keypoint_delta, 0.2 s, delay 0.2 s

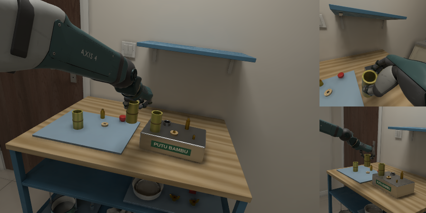R -64 259 629, -33 80 51, 83 0 55, 37, tips 15 20 124, 24 72 126, 6 71 125. Camera 458, 4 37 93, 99 -12 0

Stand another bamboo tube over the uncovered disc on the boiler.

R584463478531501526513501497t501522495i498489498m500489496
